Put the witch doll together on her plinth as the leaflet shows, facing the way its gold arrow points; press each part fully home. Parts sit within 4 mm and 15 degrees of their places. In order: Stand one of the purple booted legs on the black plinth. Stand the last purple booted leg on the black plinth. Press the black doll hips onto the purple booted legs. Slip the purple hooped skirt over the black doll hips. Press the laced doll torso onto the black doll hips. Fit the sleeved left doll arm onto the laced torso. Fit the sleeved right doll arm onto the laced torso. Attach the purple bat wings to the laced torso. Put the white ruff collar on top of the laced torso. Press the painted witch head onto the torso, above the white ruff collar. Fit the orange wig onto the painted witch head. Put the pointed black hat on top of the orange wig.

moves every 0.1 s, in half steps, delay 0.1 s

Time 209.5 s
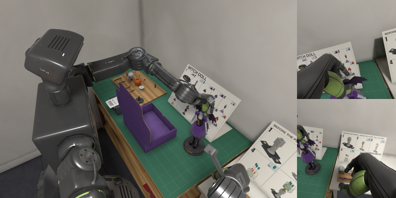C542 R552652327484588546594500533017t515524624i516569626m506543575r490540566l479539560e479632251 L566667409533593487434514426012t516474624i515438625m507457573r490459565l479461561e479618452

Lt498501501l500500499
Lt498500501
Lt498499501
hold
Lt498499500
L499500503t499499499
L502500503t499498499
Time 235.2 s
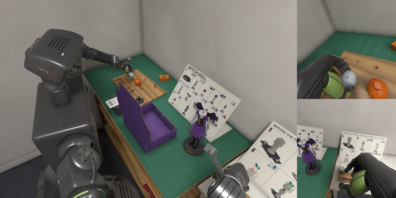C542 R552652327484588545594500533017t515524624i516569626m506543575r490540566l479539560e479632251 L458719565535594495487500401037t515481624i524429626m506430626r490460561l479460554e389632502

L499462498r500499497l500500498
L499456498
L498462497
Lr500499498l500499499
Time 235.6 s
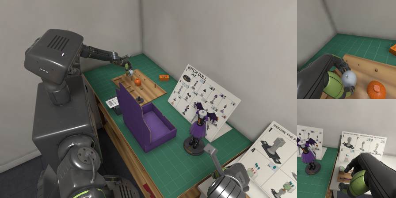C542 R552652327484588545594500533017t515524624i516569626m506543575r490540566l479539560e479632251 L458712565535594495487500401037t515481624i524429626m505430626r490459558l479460552e385631501

hold
L500498500
Lr499498499l500499499
hold
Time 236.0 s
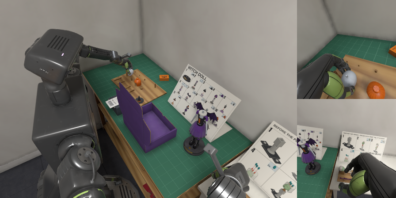C542 R552652327484588545594500533017t515524624i516569626m506543575r490540566l479539560e479632251 L458711565535594495487499401037t515481624i524429626m505430626r490458556l479459551e384631501

L505492488
L520482466
L534470442498500501500
L545464424
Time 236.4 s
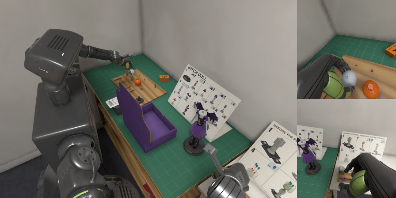C542 R552652327484588545594500533017t515524624i516569626m506543575r490540566l479539560e479632251 L461708560535594495487499401037t515481624i524429626m505430626r490457556l478458551e383630500

L552460416
L554460412
L554460412
L552460413498500501500
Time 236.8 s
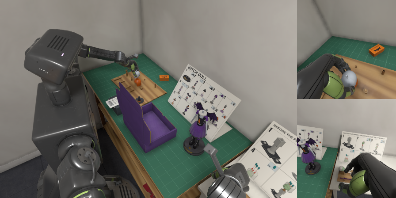C542 R552652327484588545594500533017t515524624i516569626m506543575r490540566l479539560e479632251 L472700542534594495487499401037t515481624i524429626m505430626r490457556l478458551e382630500

L552460413
L552460413e538494511
Re499492498 L552460413497500499500e547488510
Re501496497 L552460413e556486510
